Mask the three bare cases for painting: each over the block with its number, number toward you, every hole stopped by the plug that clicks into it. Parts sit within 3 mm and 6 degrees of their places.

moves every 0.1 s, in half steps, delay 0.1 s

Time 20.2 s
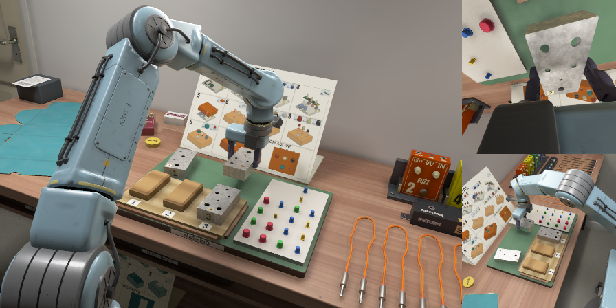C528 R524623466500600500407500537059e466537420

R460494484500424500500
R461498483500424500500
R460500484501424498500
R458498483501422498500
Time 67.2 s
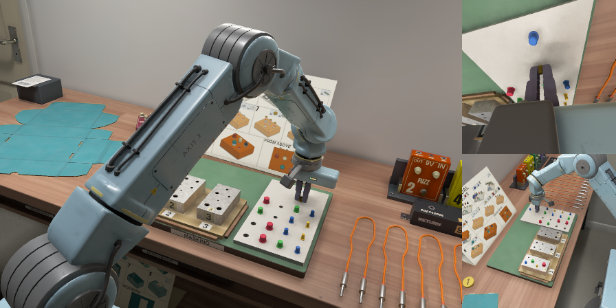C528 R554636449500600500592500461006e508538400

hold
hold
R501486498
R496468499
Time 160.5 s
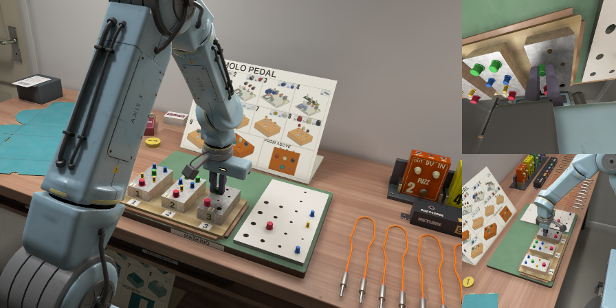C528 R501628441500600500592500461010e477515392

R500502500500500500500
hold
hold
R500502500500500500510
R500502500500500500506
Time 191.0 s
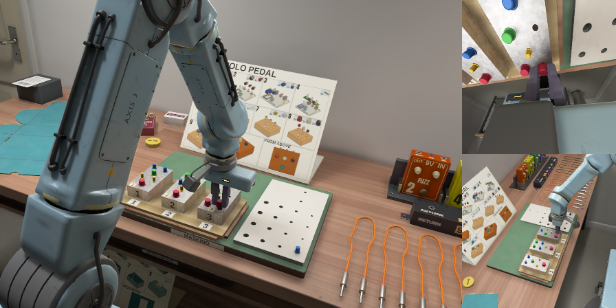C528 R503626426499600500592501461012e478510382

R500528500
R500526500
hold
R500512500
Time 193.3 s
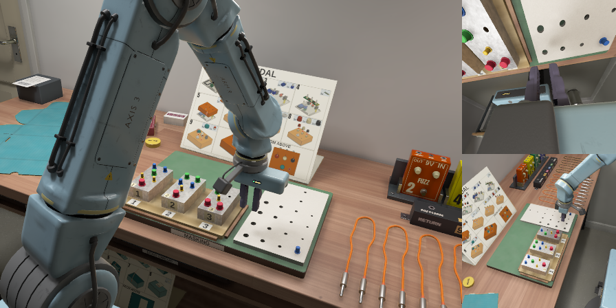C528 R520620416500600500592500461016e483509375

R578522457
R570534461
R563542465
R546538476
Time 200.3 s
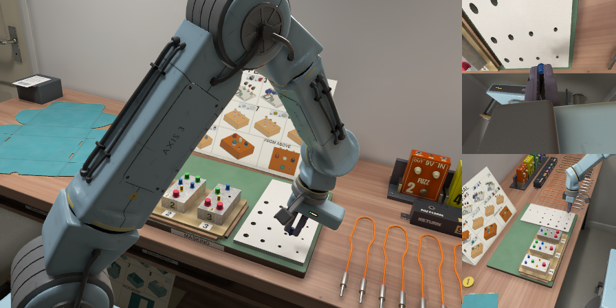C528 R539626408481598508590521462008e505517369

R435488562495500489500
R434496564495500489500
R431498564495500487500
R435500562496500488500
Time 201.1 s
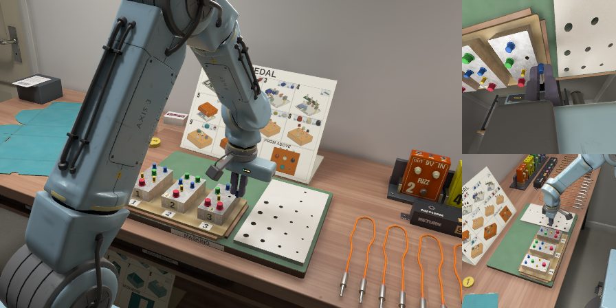C528 R512623434498600501592503461007e484513384

R483504518498500496500
R492504509
hold
hold
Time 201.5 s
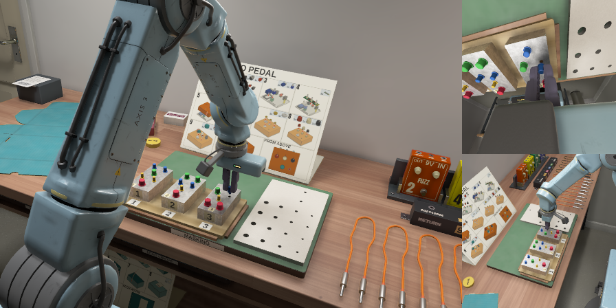C528 R509624438500600500592500461007e481514387

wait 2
R501504498
R499510497
R498514499
R500516500
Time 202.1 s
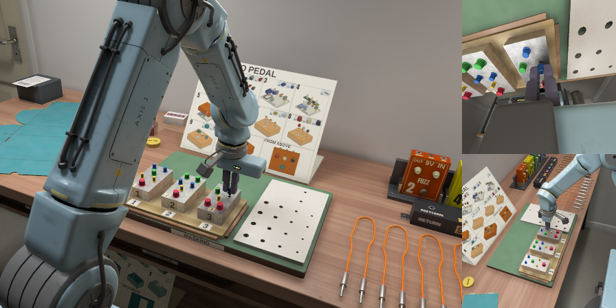C528 R509625437500600500592500461007e481514388

R502522501
R502528501
R500528500
R500524500
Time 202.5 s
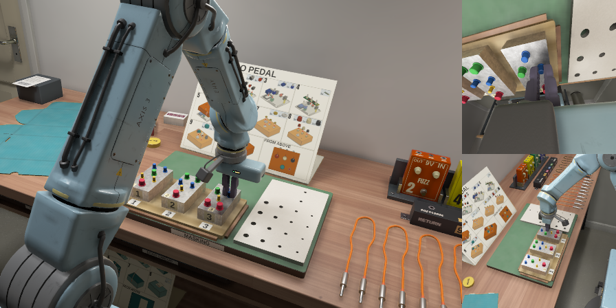C528 R509627437500600500592500461008e482515389

R500510500
R500502500
R500500500
hold
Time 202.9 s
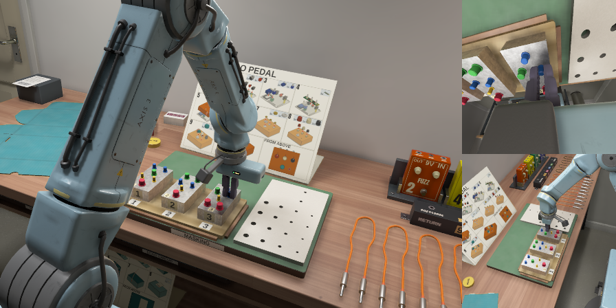C528 R509628437500600500592500461007e482515389

hold
R500500500500500500510
R500500500500500500507
hold
hold
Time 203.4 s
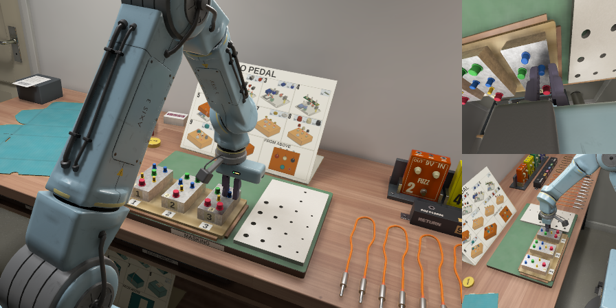C528 R508628437500600500592500461015e482515389

R500490500
R497474501
R501454498500500500526
R510438492
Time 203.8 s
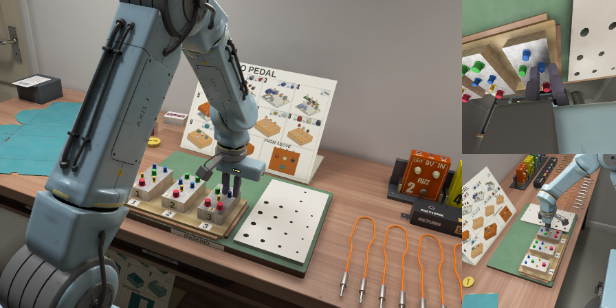C528 R508625437500600500592500461015e481514388

R524432480
R536428469
R539434464
R538446466
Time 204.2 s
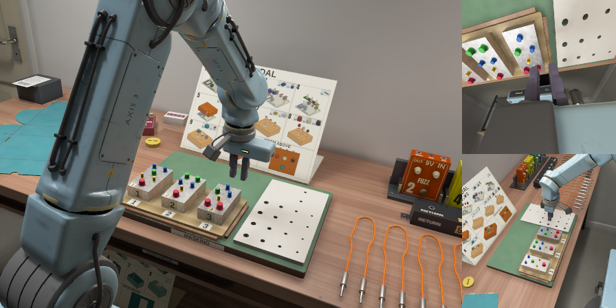C528 R513611434500600500592500461016e478509379

R531460473
R521472480
R512482489
hold
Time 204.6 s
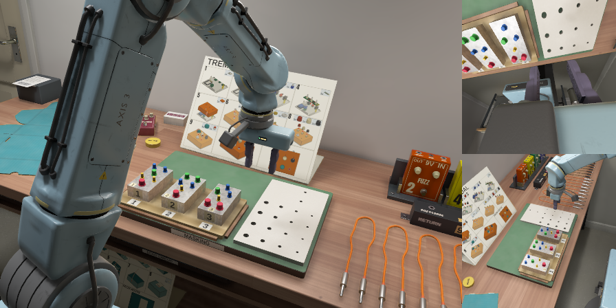C528 R520601427500600500592500461041e477506372

hold
hold
hold
hold
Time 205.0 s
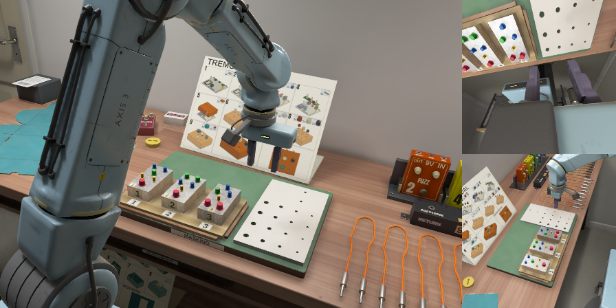C528 R521600427500600500592500461041e477506372

hold
hold
hold
hold
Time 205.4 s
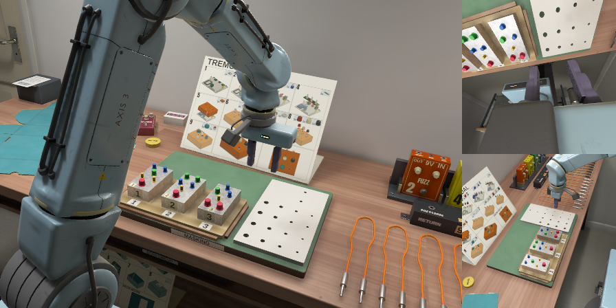C528 R520600427500600500592500461041e477506372

hold
hold
hold
hold
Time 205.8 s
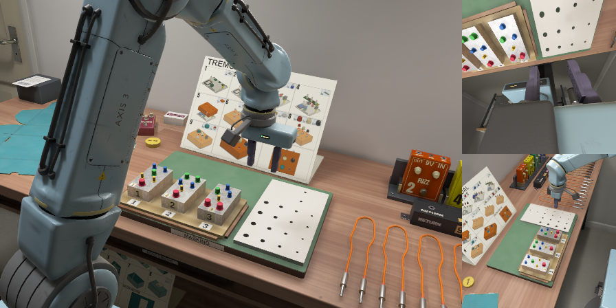C528 R520600427500600500592500461041e477506372

done
